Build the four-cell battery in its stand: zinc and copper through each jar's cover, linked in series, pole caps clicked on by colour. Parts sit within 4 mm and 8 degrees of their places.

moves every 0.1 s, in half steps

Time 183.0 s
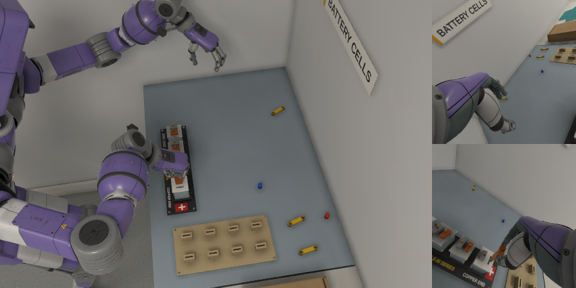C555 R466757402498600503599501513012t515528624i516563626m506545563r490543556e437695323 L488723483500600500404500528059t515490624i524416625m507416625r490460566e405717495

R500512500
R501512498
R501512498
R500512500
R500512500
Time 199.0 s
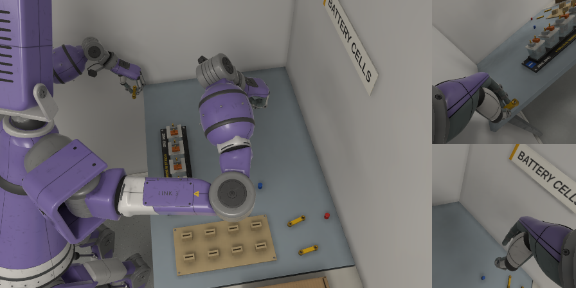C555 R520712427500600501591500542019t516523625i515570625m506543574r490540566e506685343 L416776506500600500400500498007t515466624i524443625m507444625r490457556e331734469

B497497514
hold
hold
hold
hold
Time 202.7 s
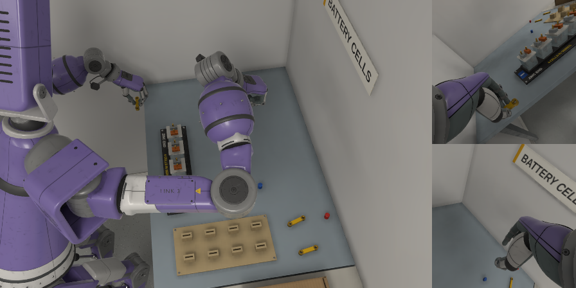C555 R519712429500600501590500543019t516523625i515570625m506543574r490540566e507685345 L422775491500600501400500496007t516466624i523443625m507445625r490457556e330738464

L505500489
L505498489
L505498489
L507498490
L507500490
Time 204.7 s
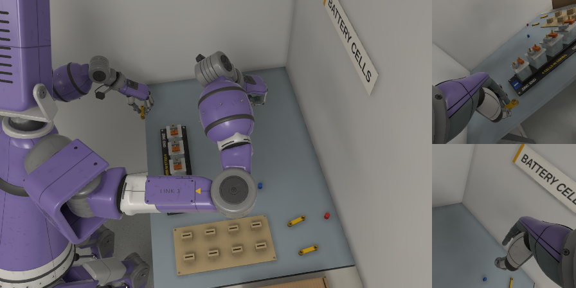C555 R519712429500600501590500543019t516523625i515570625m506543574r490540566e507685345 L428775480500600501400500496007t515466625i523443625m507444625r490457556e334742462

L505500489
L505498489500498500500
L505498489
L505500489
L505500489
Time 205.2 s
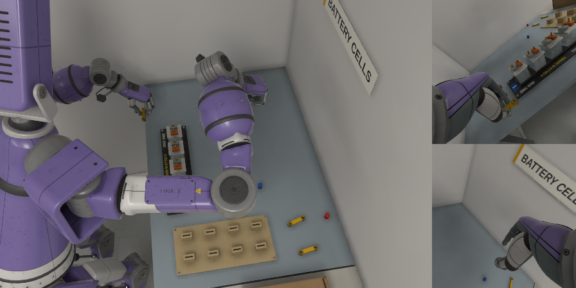C555 R519712429500600501590500543019t516523625i515570625m506543574r490540566e507685345 L429774477500600501400500495007t515466625i523443625m507444625r490457556e335743461

L505500489
L505498489
L505498489
L507500490
L507500490
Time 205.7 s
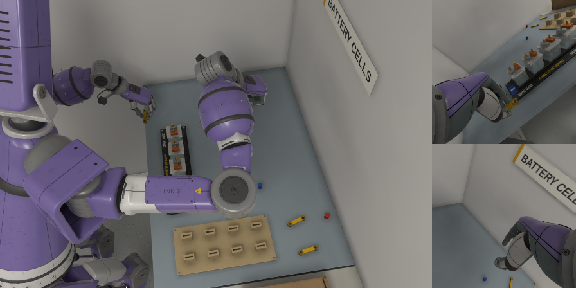C555 R519712429500600501590500543019t516523625i515570625m506543574r490540566e507685345 L431774474500600500400500495007t515466625i523443625m507444625r490457556e336744461

L505500489
L505498489
L505500489
L505500489
L505500489
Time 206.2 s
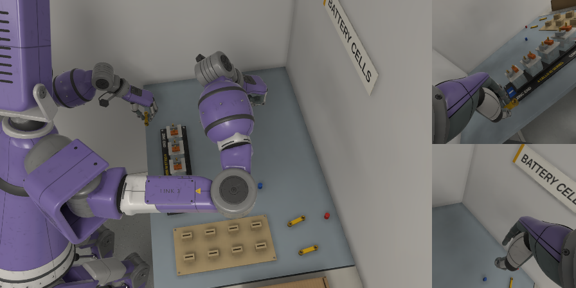C555 R519712429500600501590500543019t516523625i515570625m506543574r490540566e507685345 L432774472500600500400500495007t515466625i523443625m507444625r490457556e338745460

L505498489
L505498489
L505500489
L505500489
L506500488
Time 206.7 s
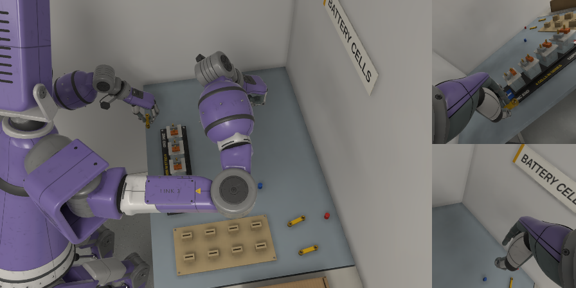C555 R519712429500600501590500543019t516523625i515570625m506543574r490540566e507685345 L434774469500600500400500495007t515466625i523443625m507444625r490457556e339746459

L508500488
L507498490
L505498489
L505500489
L505500489
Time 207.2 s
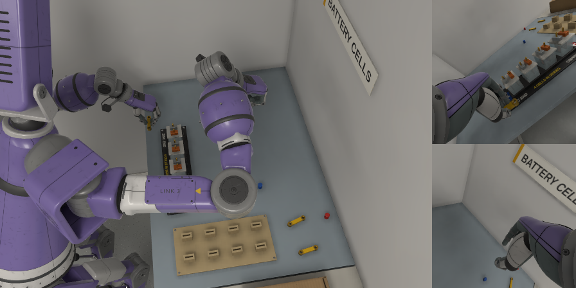C555 R519712429500600501590500543019t516523625i515570625m506543574r490540566e507685345 L435774466500600500400500495007t515466625i523443625m507444625r490457556e341747458

L505500489
L505498489
L505500489
L505500489
L505500489500498500500
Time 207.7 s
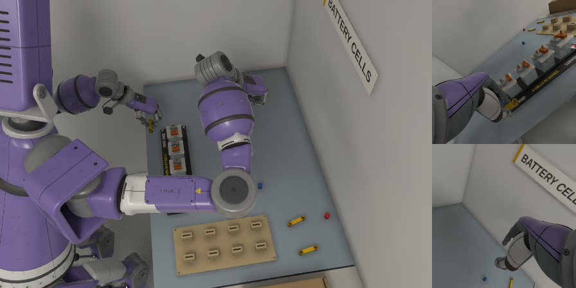C555 R519712429500600501590500543019t516523625i515570625m506543574r490540566e507685345 L437774464500600500400500495007t515466625i523443625m507444625r490457556e342748458

L505498489t499486495
L506498488
L506500488
L505500489
L505500491
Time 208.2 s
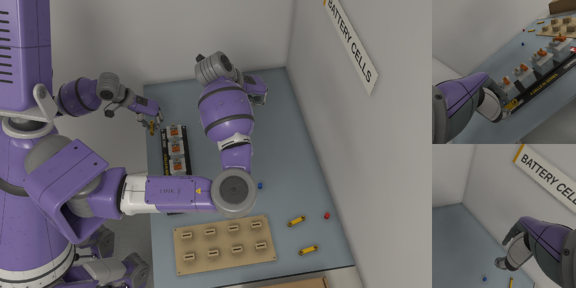C555 R519712429500600501590500543019t516523625i515570625m506543574r490540566e507685345 L438774461500600500400500494007t514466624i523443625m507444625r490457556e344749456

L505498489
L507498490
L507500490
L505500489
L505500489
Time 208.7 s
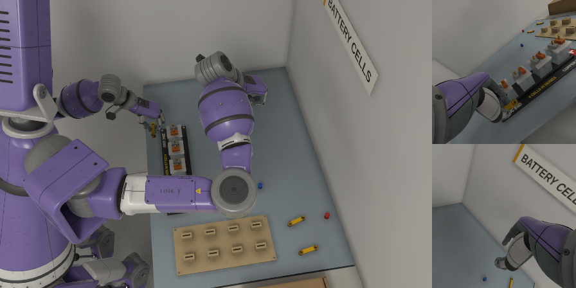C555 R519712429500600501590500543019t516523625i515570625m506543574r490540566e507685345 L440774458500600501400500494007t514466624i523443625m507444625r490457556e346749456

L505500489
L505500489t501486495
L505498489
L505498489
L505500489
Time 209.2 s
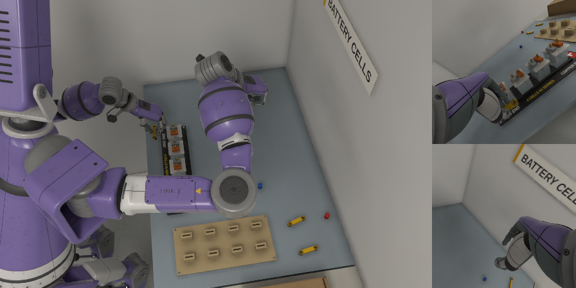C555 R519712429500600501590500543019t516523625i515570625m506543574r490540566e507685345 L441773455500600501400500494007t515466624i523443625m507444625r490457556e347750455

L506500488
L505500489
L505498489
L507498490
L507498490
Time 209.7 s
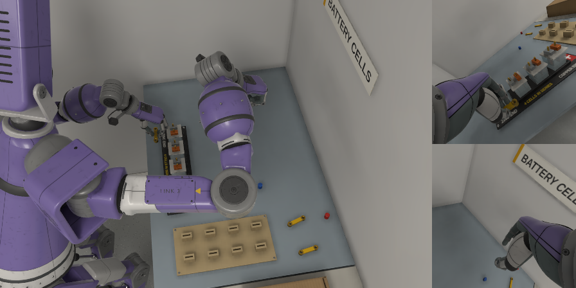C555 R519712429500600501590500543019t516523625i515570625m506543574r490540566e507685345 L443773453500600500400500494007t515466624i523443625m507444625r490457556e349751454

L505500489
L505500489
L505500489
L505500489
L505500489
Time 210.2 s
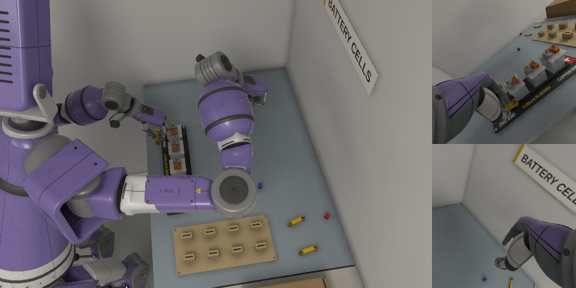C555 R519712429500600501590500543019t516523625i515570625m506543574r490540566e507685345 L444773450500600501400500494007t515466624i523443625m507444625r490457556e351752453

L506498488500498500500
L505498489
L505500489
L505500489
L505500489
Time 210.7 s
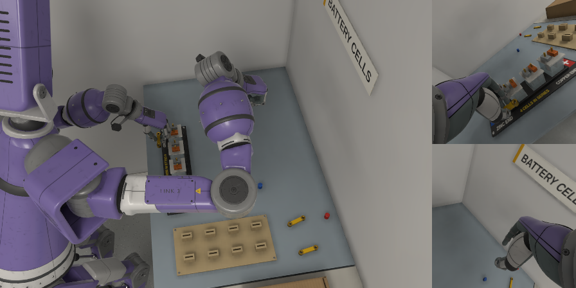C555 R519712429500600501590500543019t516523625i515570625m506543574r490540566e507685345 L446773447500600501400500493007t515466624i523443625m507444625r490457556e353753451

L507498490t502486496
L507498490
L505500489
L505500489
L505500489
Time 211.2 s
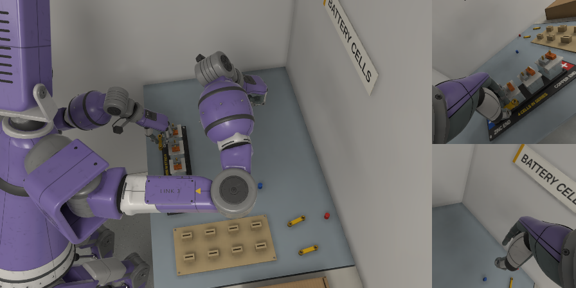C555 R519712429500600501590500543019t516523625i515570625m506543574r490540566e507685345 L447773444500600501400500493007t515466624i523443625m507445625r490457556e355754450

L505498489
L505500489
L505498489
L505500489
L506498488
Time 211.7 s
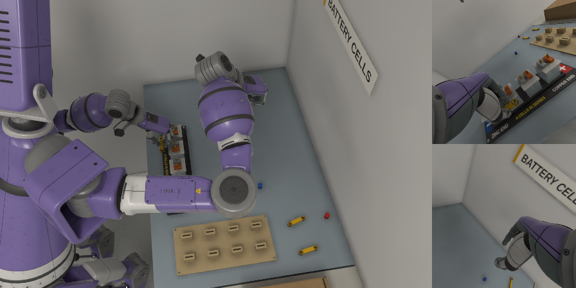C555 R519712429500600501590500543019t516523625i515570625m506543574r490540566e507685345 L449773442500600501400500493007t515466624i523443625m507445625r490457556e357754449

L505500489
L507500490
L505500489
L505498489
L505498489
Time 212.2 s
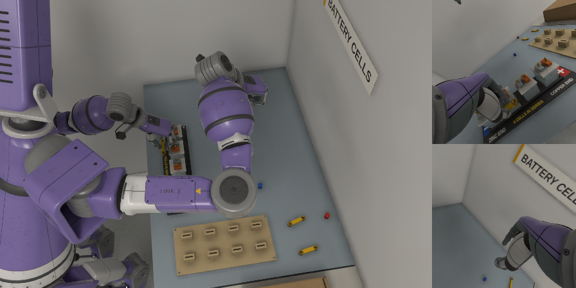C555 R519712429500600501590500543019t516523625i515570625m506543574r490540566e507685345 L450773439500600501400500493007t515466624i523443625m507445625r490457556e359755447

L507500490
L505500489
L505500489
L505498489
L505500489
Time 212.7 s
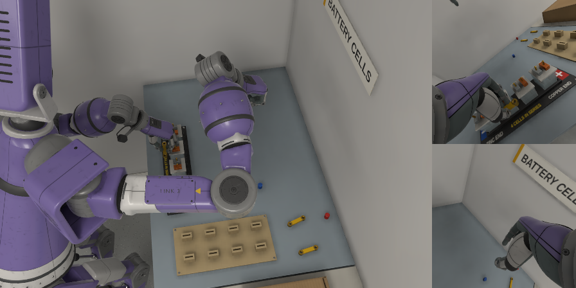C555 R519712429500600501590500543019t516523625i515570625m506543574r490540566e507685345 L452773436500600501400500493007t515466624i523443625m507445625r490457556e361755446

L505498489
L505500489
L508500488
L507500490
L505500489
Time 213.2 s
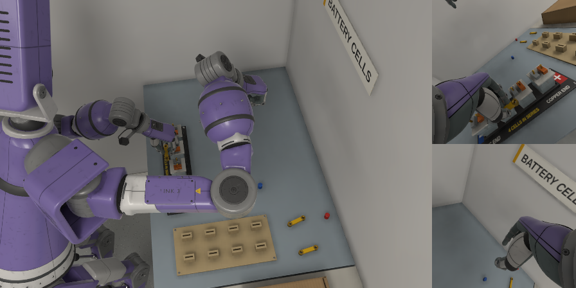C555 R519712429500600501590500543019t516523625i515570625m506543574r490540566e507685345 L453772434500600501400500493007t515466624i523443625m507445625r490457556e363756445

L505500489500498500500
L505500489
L505498489
L505500489
L505500489
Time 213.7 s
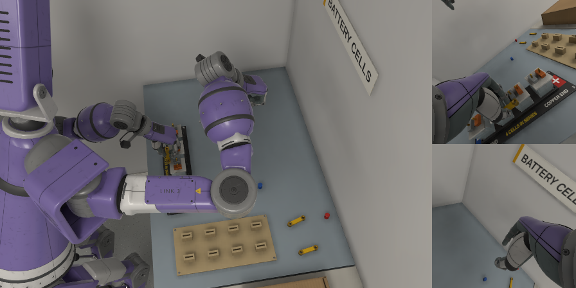C555 R519712429500600501590500543019t516523625i515570625m506543574r490540566e507685345 L455772431500600501400500492007t515466624i523443625m507445625r490457556e365756443

L505500489
L505498489
L506498488
L506500488
L500500500
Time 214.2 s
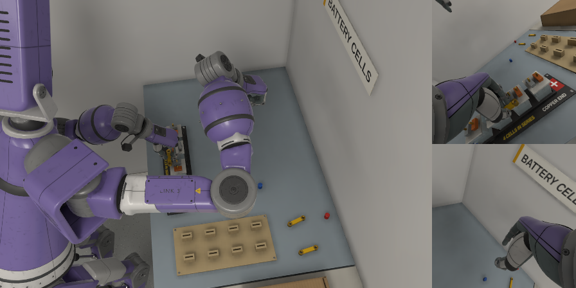C555 R519712429500600501590500543019t516523625i515570625m506543574r490540566e507685345 L456772428500600501400500492007t515467624i523444625m507445625r490457556e367757441

L497500505t500486495i499505498
hold
hold
hold
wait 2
Rt499498500i500503501m500500501
